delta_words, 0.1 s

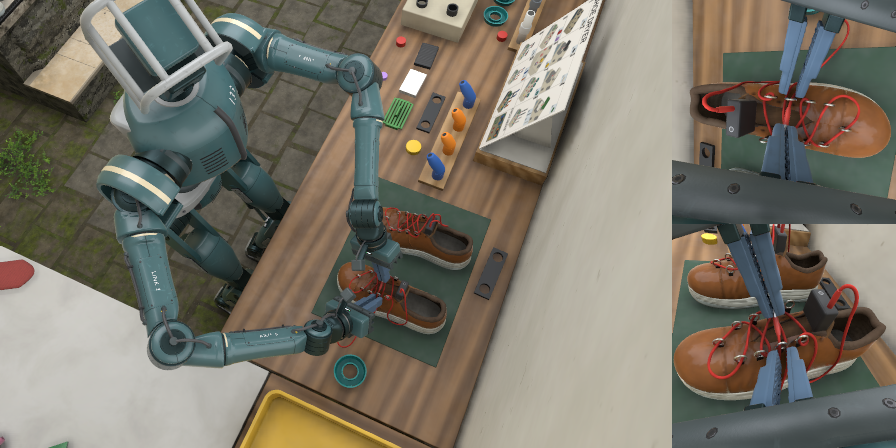R 65 1299 405, 64 54 56, 77 -38 -52, 9. L 87 1272 459, 22 91 -35, -77 39 51, 2. Base. Camera 1392, -2 90 43, 100 2 0

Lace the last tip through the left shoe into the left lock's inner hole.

R left 6 up 6 near 3 tipaway 0 close 1 L right 3 up 9 away 12 tipnear 1 cw 1 tipleft 1 close 2 B500500500
